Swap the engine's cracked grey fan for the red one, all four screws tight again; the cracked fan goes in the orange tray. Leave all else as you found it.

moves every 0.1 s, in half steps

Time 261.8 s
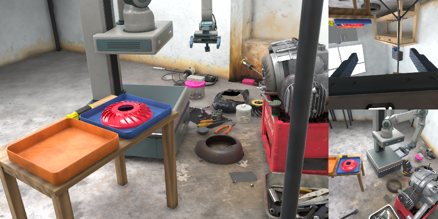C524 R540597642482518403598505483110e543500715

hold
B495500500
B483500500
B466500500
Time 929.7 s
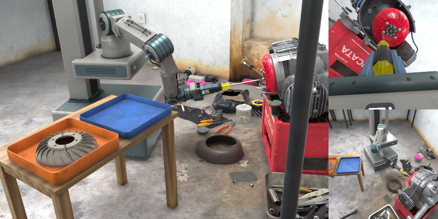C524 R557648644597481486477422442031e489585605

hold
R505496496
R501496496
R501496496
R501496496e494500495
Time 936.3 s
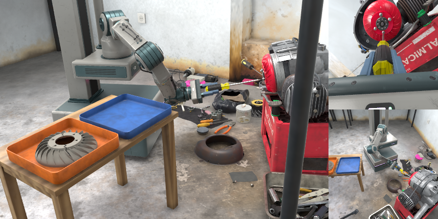C524 R556648645597481486497548412031e479591600

R502500501377524518500
R501500498375524517500e557468531
R501500498375524517500e534482521
R500500500377524516500e511498509
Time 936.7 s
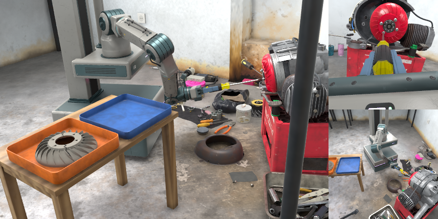C524 R557648645597481486482474405031e490585606

R500500500384524516500e502502501
R503498500415518512500e495504496
R506496499452510506500e486506492
R504498498
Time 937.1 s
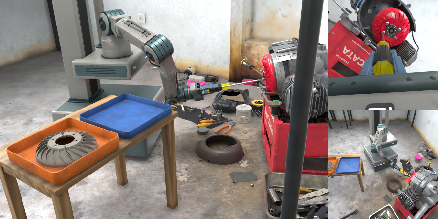C524 R557648645597482485477423441031e489586605

R502496497494500501500
R501498496
hold
R498498496
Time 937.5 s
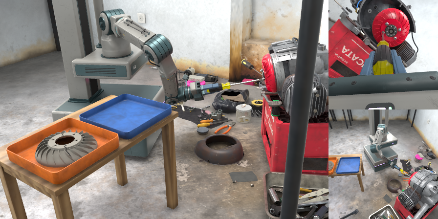C524 R557648644597482486477422442031e488585604

R498496496
R499496494
hold
R504498498
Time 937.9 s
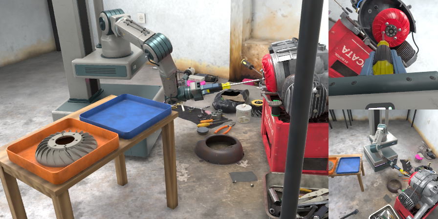C524 R557648644598482487478422441031e488584604

R506500502
R506500502
R503500502
hold
hold
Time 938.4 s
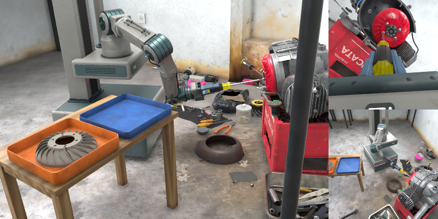C524 R558648644597482486477422442031e488585605

R503500500543494493500
R503500502587486486500e451534475
R503500502610480482500
R503498502612480483500
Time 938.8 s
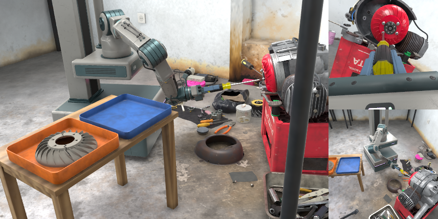C524 R558648644597481486479459411031e481590601

R502498501612480483500
R502498501612478483500
R502498501612478483500e443540486
R502496501612478483500
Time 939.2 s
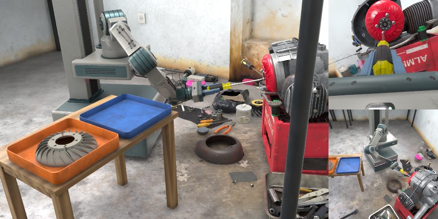C524 R558648645597482486493535407031e470597598

R502496501612480483500
R502496501610480482500
R503496500610480482500e477518500
R503496500610478482500
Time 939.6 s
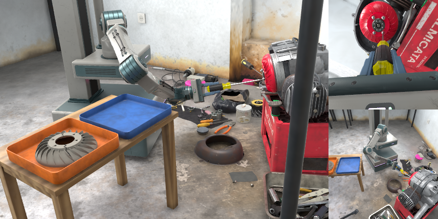C524 R558648645597482485510590458031e462603596

R501496498610478482500e497500500
R501496498612478480500e500502500
R501496498612480480500e507496501
R501496498605480483500
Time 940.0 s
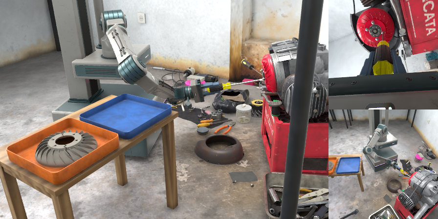C524 R558648645597482486522591535031e461603596

R501496498568488487500
hold
R494498501505500496500
R486500502491502498500
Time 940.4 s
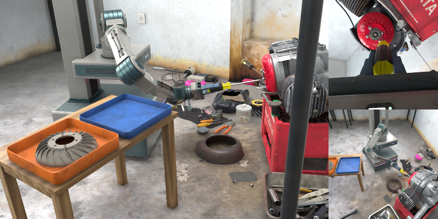C524 R558648645597482486522575562031e458605596

R487502500451510505500
R496502499407520512500
R501500498382524518500
R500500500377524518500
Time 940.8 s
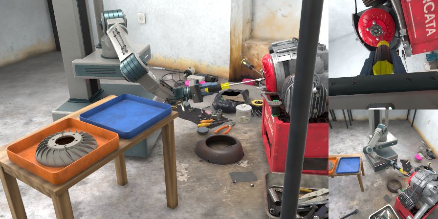C524 R556648645597481486521597514031e464601596

R500498500377524518500
R503500500375524517500
R501500498375524517500e553466513
R501500498375526517500
